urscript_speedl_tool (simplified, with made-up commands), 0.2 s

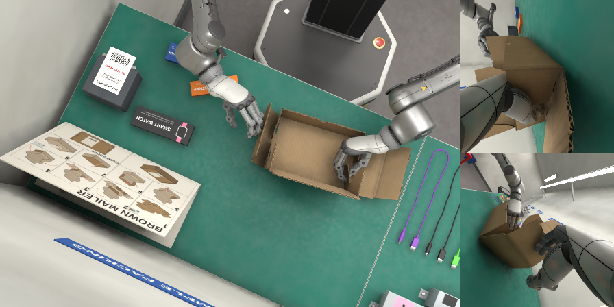R 33 1311 251, 18 68 -71, 75 -56 -35, 55, tips 13 15 134, 25 86 135, 7 87 135, -11 87 131. L 311 1390 133, -22 61 -76, 96 -1 -28, 0, tips 18 -45 133, 23 -59 135, 5 -57 134, -12 -55 130. Base. Camera 1414, 0 99 14, 100 0 0

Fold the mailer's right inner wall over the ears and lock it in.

right: speedl(in_tool([0.048, 0.124, 0.048, -0.22, 0.02, 0.01]), a=5)
right: rq_move(118)
right: set_thumb([0.000, 0.000, 0.000])
right: set_index([0.000, 0.000, 0.000])
right: set_middle([0.000, 0.000, 0.000])
right: set_ring([0.000, 0.000, 0.000])
left: speedl(in_tool([0.000, 0.000, 0.000, 0.00, 0.00, 0.00]), a=5)
left: rq_move(255)
left: set_thumb([0.000, 0.000, 0.000])
left: set_index([0.000, 0.000, 0.000])
left: set_middle([0.000, 0.000, 0.000])
left: set_ring([0.000, 0.000, 0.000])
set_base([0.000, 0.000, 0.00])
